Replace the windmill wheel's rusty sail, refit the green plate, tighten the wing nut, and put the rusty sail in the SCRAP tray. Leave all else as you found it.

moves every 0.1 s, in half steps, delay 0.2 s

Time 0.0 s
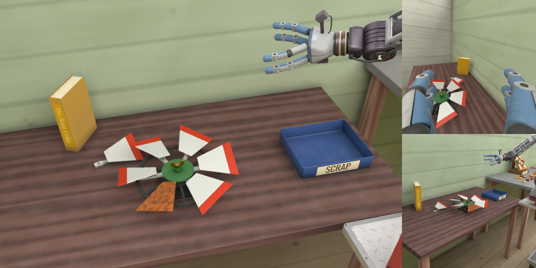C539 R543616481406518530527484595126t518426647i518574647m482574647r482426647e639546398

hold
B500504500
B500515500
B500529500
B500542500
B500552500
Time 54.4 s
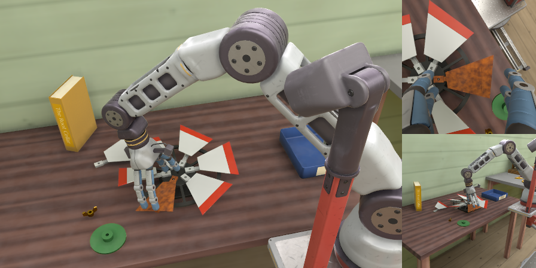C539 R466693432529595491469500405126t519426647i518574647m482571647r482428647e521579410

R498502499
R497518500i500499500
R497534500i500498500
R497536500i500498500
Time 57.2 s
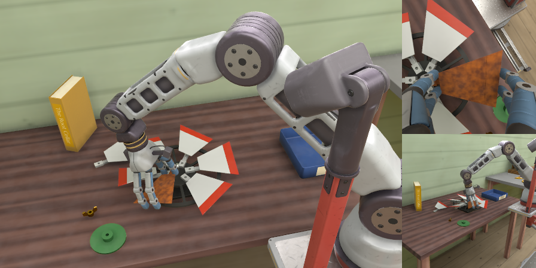C539 R465693432530595491469500405110t519437647i518563647m482563647r482437648e520580410

hold
hold
R507476507500504503500
R517456517502512504500
R539452535501528506500
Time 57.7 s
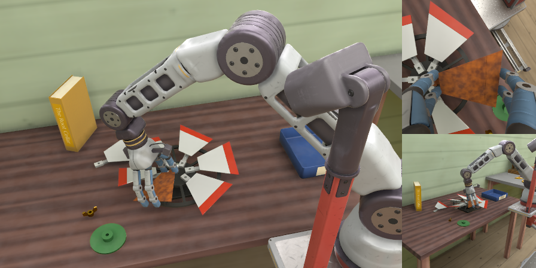C539 R465692432530595491469500405110t519437647i518563647m482563647r482437648e521579410

R560464554501544508500
R574478569501556508500
R579492575500566507500
R582500577498572506500
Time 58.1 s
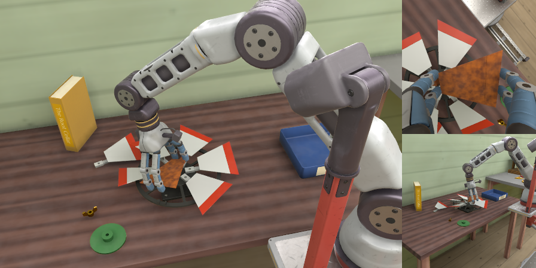C539 R475683441522597486446499416110t519437647i518563647m482563647r482437648e534570415

R582498575500576507500
R580500574500580507500
R580500574500582507500
R579500572501580506500
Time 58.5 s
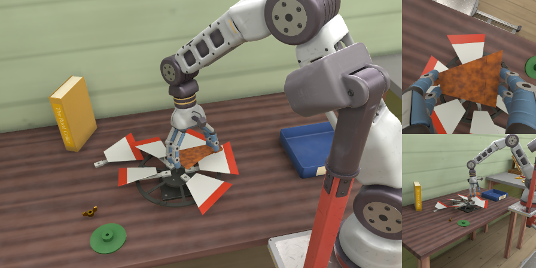C539 R492683457505597477410495457110t519437647i518563647m482563647r482437648e549565423

R578498570501580506500
R577500568500582507500
R578502567500582507500
R578502567500580507500
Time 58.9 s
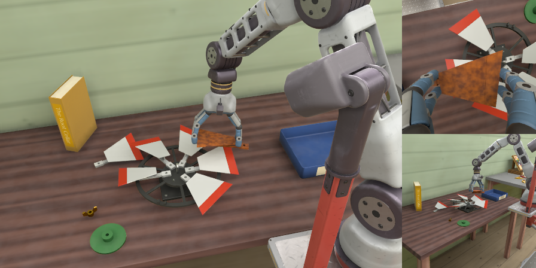C539 R509683473486597479402490518110t519437647i518563647m482563647r482437648e562561427

R577508568498580506500
R570528564495580504500
R561552553489578502500
R542572537486564500500
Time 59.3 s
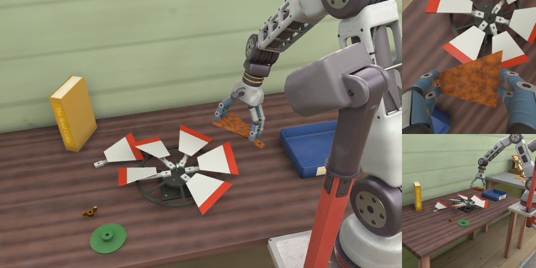C539 R525684488472596491432487572110t519437647i518563647m482563647r482437648e572560431

R524584522485548497500
R511582512486534495500
R507572507490524498500
R504560505494514498500
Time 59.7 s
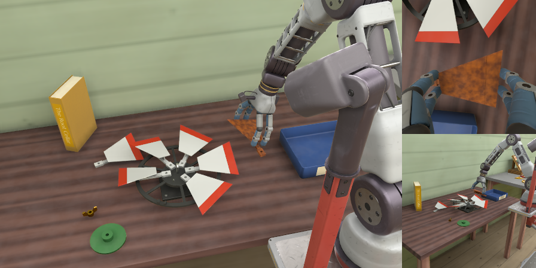C539 R533700495470595494470497595110t519437647i518563647m482563647r482437648e571568444

R502550501497506498500
R500536500
R500524500
R500512500
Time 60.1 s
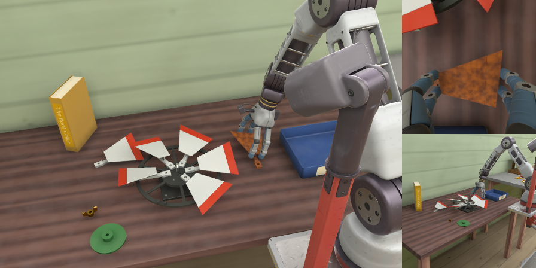C539 R534713496471595492479502598110t519437647i518563647m482563647r482437648e569575451

hold
hold
R500500500499500502500t500501501i500498501m500497501r500503501
R500498500t500499500i500499500m500499500r500500501
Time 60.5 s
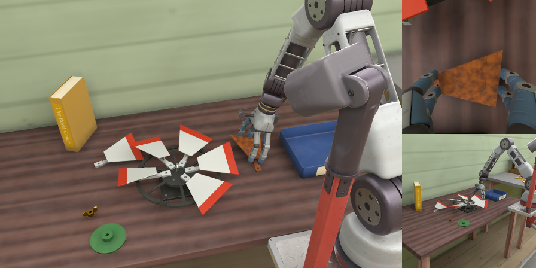C539 R534715496471595492479502598110t519437647i518563647m482563647r482437648e569576452

Ri500501500m500501500r500499500
R500496500
R500496500t500499500i500502500m500502500r500499500
R500490500
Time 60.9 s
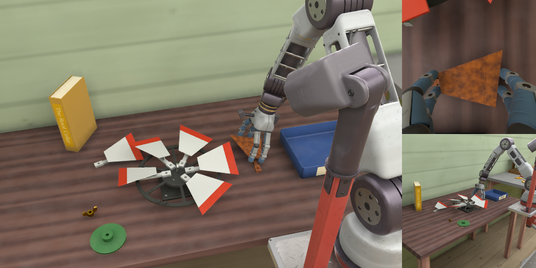C539 R534715496470595492479502598113t519435647i518564647m482564647r482435648e569576452

R497464500503502500500t500495500i500505500m500505500r500495500
R494434498503506500500t500494500i500505500m500506500r500494500
R487412498504512501500i500505500r500496499
R475404497504518501500t500498499
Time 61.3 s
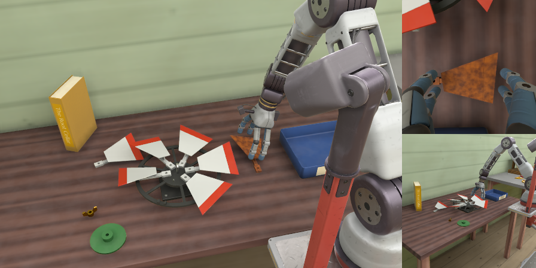C539 R533707496470595494481500598123t519430647i518569647m482569647r482430648e570571447

R449412496500522500500
R423434495495524497500r500499500
R403462495492524494500r500499500
R393484493490522493500
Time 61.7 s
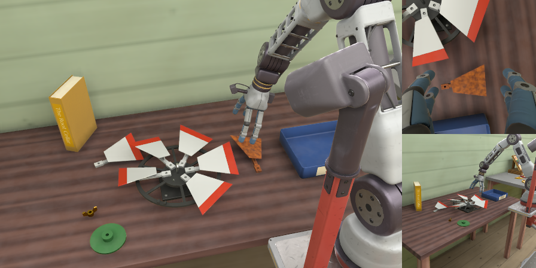C539 R522689495471596499497500600126t519429646i518572647m482571647r482429647e569563434

R387498494491524491500
R387498494492526490500
R387500494494528491500
R388500492496532492500
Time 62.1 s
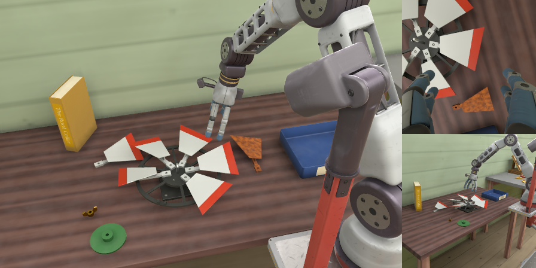C539 R499687494478597497515506599126t519428646i518572647m482571647r482429647e556567435

R388500492499534492500
R390500493500536493500
R390500493503538495500
R391498492507538497500
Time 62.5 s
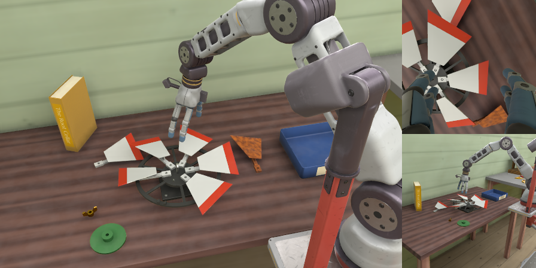C539 R474687493485599501539506592126t519428646i518572647m482571647r482429647e541576435

R391500492508536499500
R393500493509536501500
R393500493509538504500
R394500491510536507500
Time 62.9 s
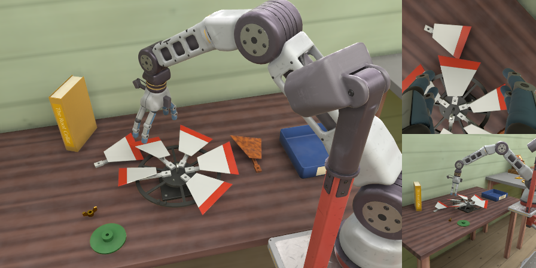C539 R451687491488599510563500577126t519428646i518572647m482571647r482429647e527586433

R393504493510534510500
R395510492512532511500
R407528493510530510500
R423546495508526510500
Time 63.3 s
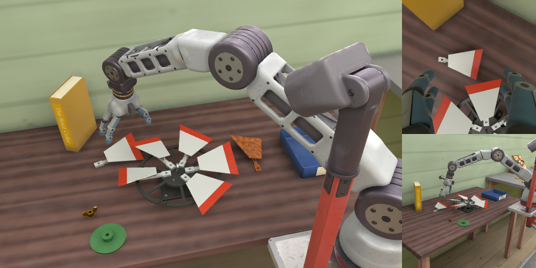C539 R427688490487597521581498558126t519428646i518572647m482571647r482429647e514600430

R448558498505518506500
R470560498502510504500
R486556500500506503500
R496544499
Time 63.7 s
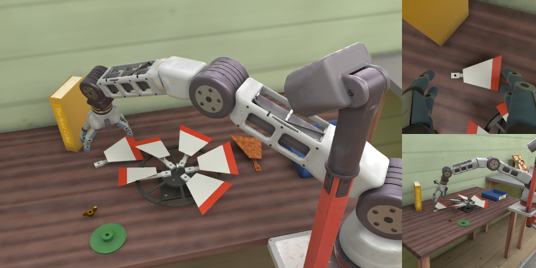C539 R415699489486595527589500546126t519428646i518571647m482571647r482429647e505616430

R501524498
hold
R500500500
hold
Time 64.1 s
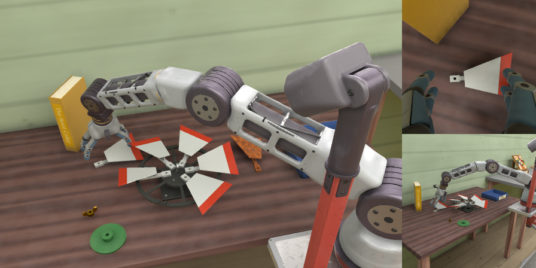C539 R415705489486595527590500545126t519428646i518571647m482571647r482429647e504619430

R500504500
R500516500501496498500
R498532499501494498500
R497534498500494500500
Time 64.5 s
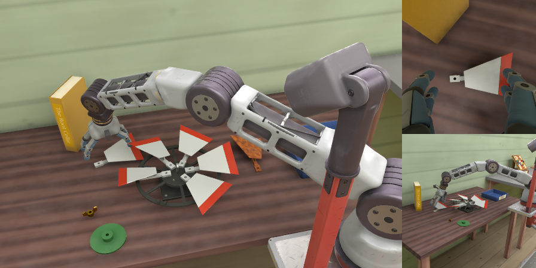C539 R414707489486595527589500546126t519428646i518571647m482571647r482429647e503620430

R498530499
R500524500
R498516499
R490508500
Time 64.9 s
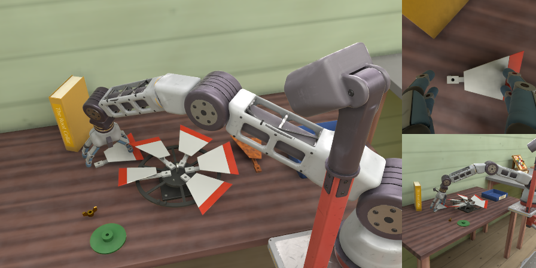C539 R414713489486595527588500548126t519428646i518572647m482572647r482429647e503623431

R482508502i500499500m500499500
R476506503
R473506503i500497501
R473506503i500497501m500496501
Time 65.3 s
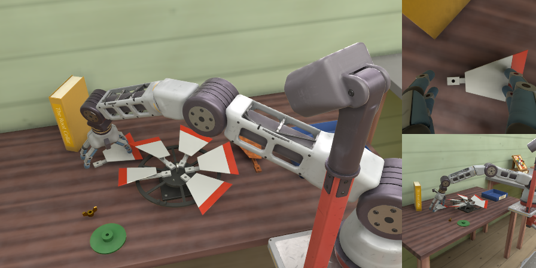C539 R411714489486595527588499548126t519428646i518574646m482574646r482429647e501629430

R479504502i500496501
R490492503i500495501m500495502
R503478507
R525476517
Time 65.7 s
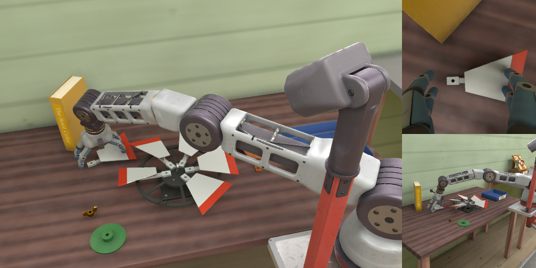C539 R407713490486595527588499548126t519428646i518572646m482572646r482429647e499638431

R543484525i500501500m500501500
R546490525i500502500
R538494519
R522496511
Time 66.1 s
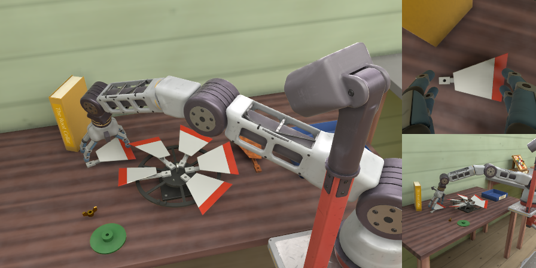C539 R414710494485595527588500548126t519428646i518571647m482570647r482429647e503625433

hold
hold
hold
R500516500500498497500
R500532500
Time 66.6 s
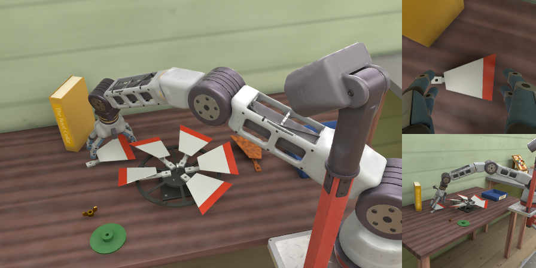C539 R417709495485595527588500548126t519428646i518571647m482571647r482429647e505622434

R500534500
R500522500
R500514500
hold
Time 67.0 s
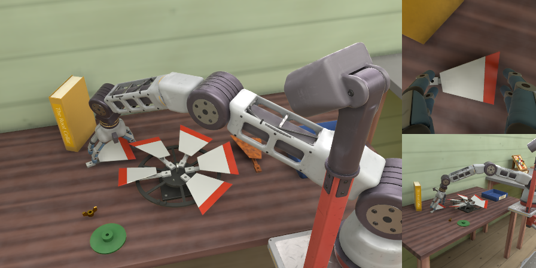C539 R417715495486595526587499549126t519428646i518571647m482571647r482429647e504625434

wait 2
Rt500504500i500497500m500498500r500503500
R498498499t500508500i500493500m500494500r500506500
Rt500510500i500490500m500491500r500509500
Rt500509500i500491500m500490499r500510499
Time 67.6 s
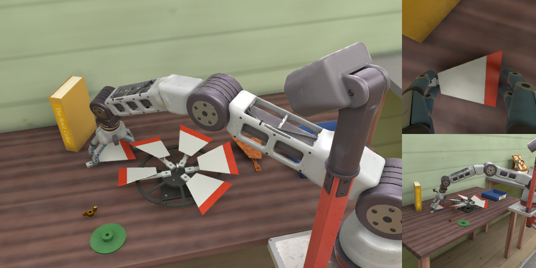C539 R417716495486595526587499549123t519431647i518570647m482569647r482430647e504626434

Rt500501501i500496501m500497501r500504501
Rt500501502i500494502m500496502r500504502
R500498500
R500496500i500495502
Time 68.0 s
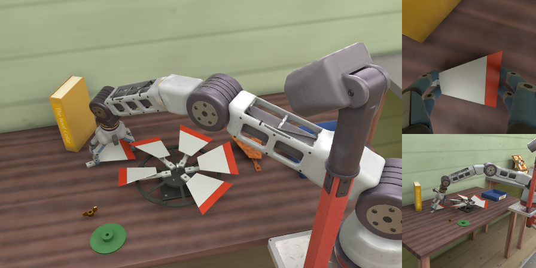C539 R417716495486595526587499549111t519436647i518564647m482564647r482436647e504626434

R499486502t500503500i500497501m500497501
R495468504
R490448503i500496501
R488432504
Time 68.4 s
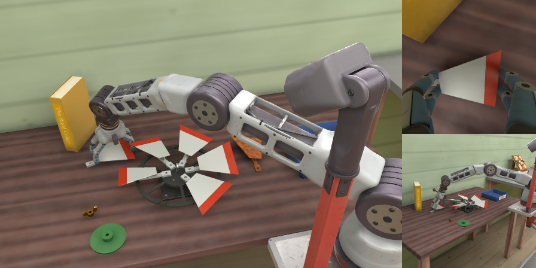C539 R417713495486595527587499549111t519436647i518563648m482563648r482436648e504625434

R494416498502488497500
R506408487504470491500
R518412474504450483500
R527436465503434478500
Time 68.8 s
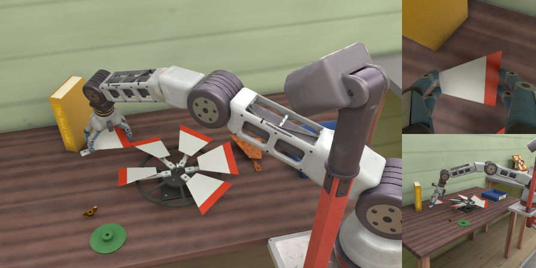C539 R415697495486595527584497554111t519437647i518563648m482563648r482437648e505618432

R532456459503424475500
R534472458501422474500
R534484458500422473500
R535494456498422474500
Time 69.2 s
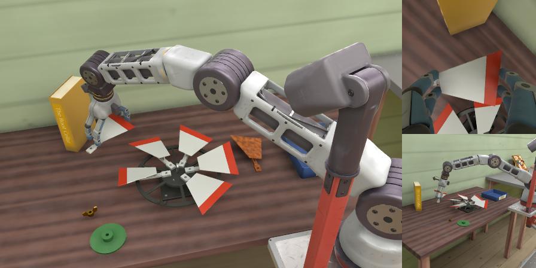C539 R421684487489597523545484588111t519437647i518563648m482563648r482437648e510604428

R535496454497422476500
R534498455494422477500
R533500457493422478500
R534500458494422481500
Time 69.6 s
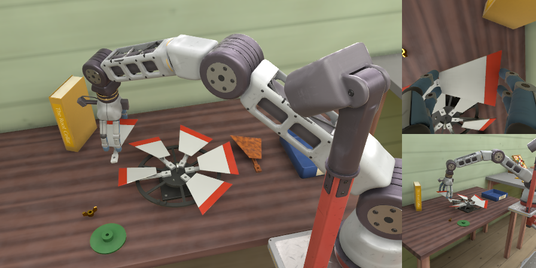C539 R429683478496598517485483597111t519437647i518563648m482563648r482436648e513596424

R534500458494420481500
R532500459491420481500
R532500459490420483500
R534500458489420485500
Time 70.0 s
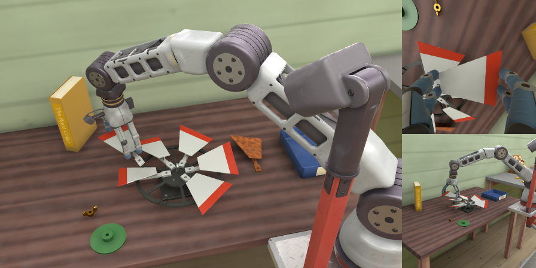C539 R437683468502599511431493572111t519437647i518563648m482563648r482437648e516590421

R533500457488420486500t500502501
R533500457488422486500
R534500455486422488500
R535500456484420489500
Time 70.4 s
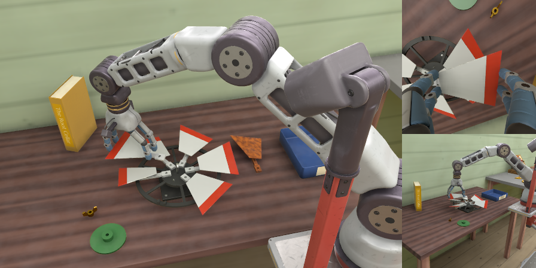C539 R444683459508600505402506519111t519436647i518563648m482563648r482436648e519584417

R535500456482420490500
R536500452482420490500
R538500449480420491500
R541502448480422491500
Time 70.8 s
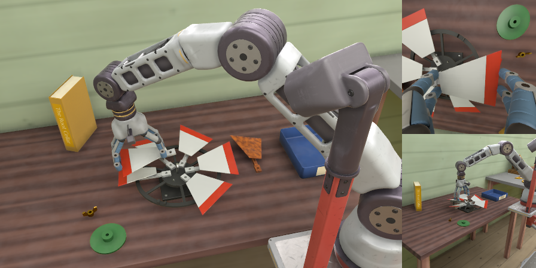C539 R452683449514599499410513459111t519436648i518563648m482563648r482436648e522580414

R541514448478424489500
R538528449475428490500
R530542460478444489500
R520548475486466492500
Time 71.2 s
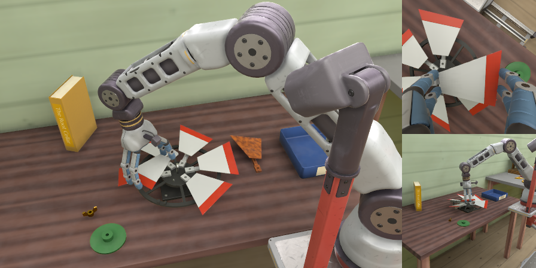C539 R461685437523597494449507415111t519436648i518563648m482563648r482436648e523577410

R509548487493484495500m500496501
R503540495498494499500
R500526500
hold
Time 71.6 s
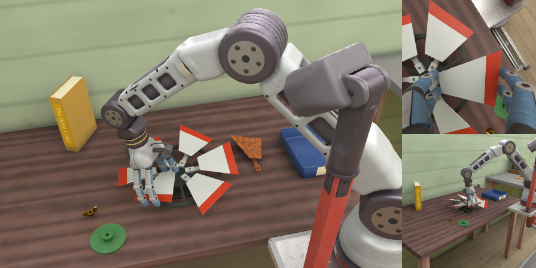C539 R465695432529595491470500405111t519436648i518563648m482563648r482436648e519581410

R499502502
hold
R500500500
R500502500
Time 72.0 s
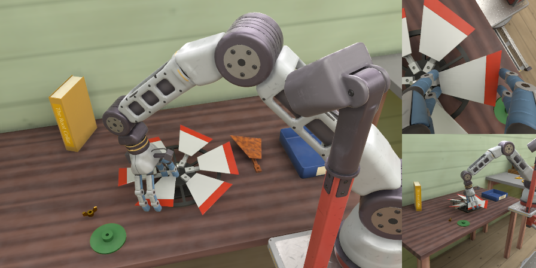C539 R465697432529595491470500405111t519436648i518563648m482563648r482436648e519581411

R498508499498500499500
R498512499500500497500
R500512500
R500512500
R500512500
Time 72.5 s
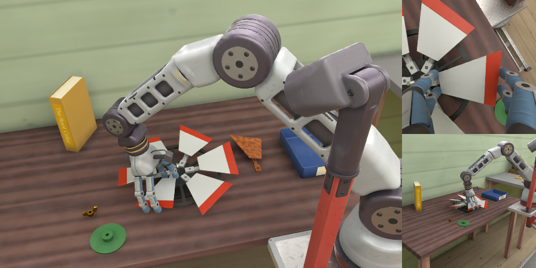C539 R465699432530595491470500405111t519436648i518563648m482563648r482436648e518583411

R500512500
R500512500
R500510500
hold
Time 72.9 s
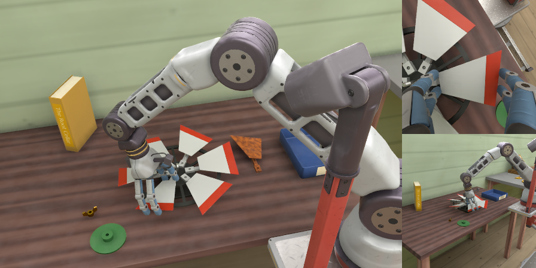C539 R465702432530595491470501405111t519436648i518563648m482563648r482436648e517584411

hold
R500502500t500501500i500497500m500497500r500503500
Ri500499500m500499500r500501500
Rt500499500i500501500m500501500r500499500
hold
R500498500t500499500i500501500m500501500r500499500
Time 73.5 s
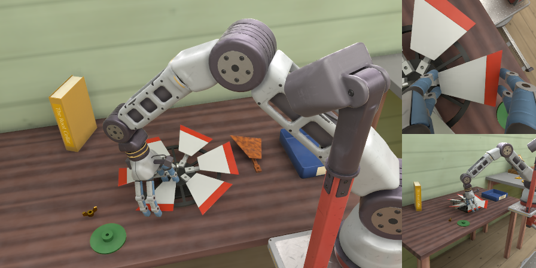C539 R465703432530595491470501405113t519435647i518564647m482564648r482435647e516585412

Rt500499500i500501500m500501500
R500496500t500496500i500504500m500504500r500496500
R500492500t500494500i500506500m500506500r500494500
R500480500m500505499
R500470500t500498499r500498499
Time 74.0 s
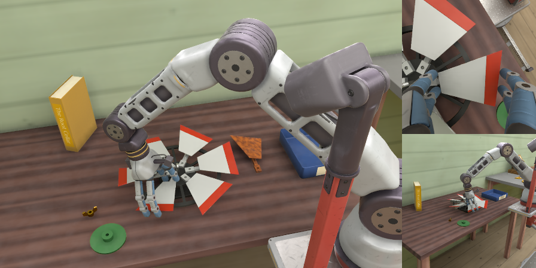C539 R465702432530595491470501405121t519431647i518568647m482568648r482431647e517584411

R501458498i500501499
R500454500
R500470500m500501500r500499500
R500492500i500501500
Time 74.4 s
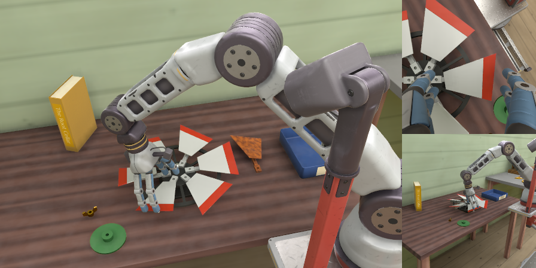C539 R465693432530595491470501405126t519429647i518571647m482571647r482429647e520580410

hold
hold
R476488488503496510500t500502500i500498500m500499500r500502500
R452478474507492522500t500506500i500494500m500495500r500505500
R439478465509492529500t500509500i500491500m500492500r500508500
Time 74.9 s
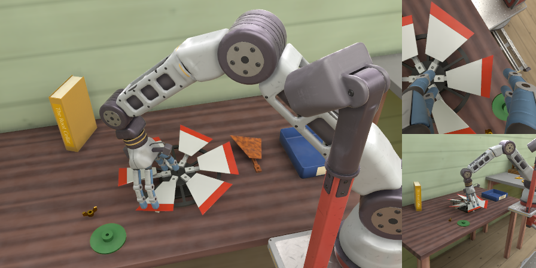C539 R465692432529595491470501405126t519429646i518572647m482572647r482428647e521579409

R435488464508492530500t500510500i500490500m500490500r500510500
R432494462509490533500t500508500i500490500m500490500r500510500
R433500463509492533500t500506500i500490500m500489500r500511500
R435500464507492535500t500505500i500489500m500489500r500511500
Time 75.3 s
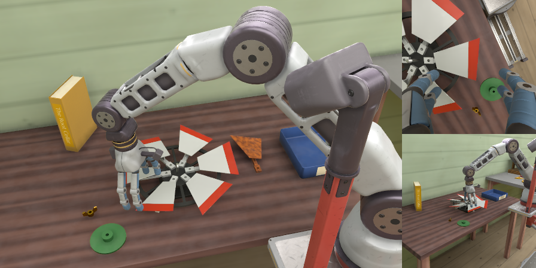C539 R450688424509600499476501403105t519440647i518561647m482562647r482439647e522575402

R436504465506492533500t500505500i500489500m500489500r500511500
R438516466505494535500t500506500i500489497m500489498r500511497
R441534469505496535500t500507500i500489492m500489493r500511493
R452550474504498529500t500508500i500489488m500489489r500511489
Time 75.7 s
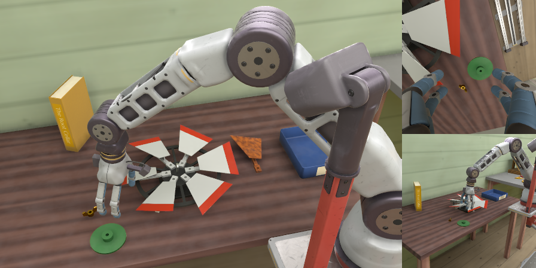C539 R435689417484599504482501402085t518447647i518548647m482549647r482452647e522574397

R467564481504498522500t500508497i500489487m500490487r500510487
R480566491501500516500t500509493i500490491m500490490r500510490
R490560493500500510500t500509489i500496495m500491494r500509494
R493552495t500509487i500497498m500497497r500503498
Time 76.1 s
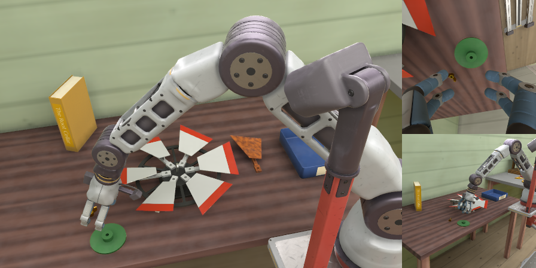C539 R426701412465593506484501401060t518457645i518533633m482534634r482467634e517580396

R495542497500500503500t500509491i500496500m500497500r500503500
R498522499t500509495m500498500
R500508500t500503503i500496499m500495499r500505499
Rt500506501i500485493m500483493r500516493
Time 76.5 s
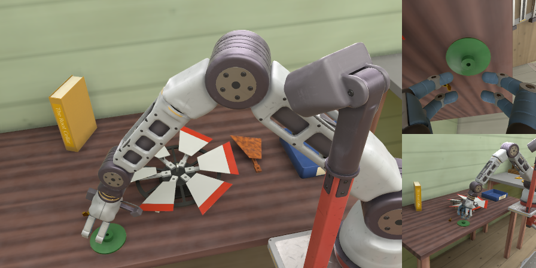C539 R424711411461592507484500401042t518469631i518528630m482528631r482473631e512584396

Rt500496499i500500501m500500501r500499500
Rt500499497i500503502m500504502r500496502
Rt500502498i500505503m500506503r500494503
R500510500t500503499i500504500m500504500r500497501
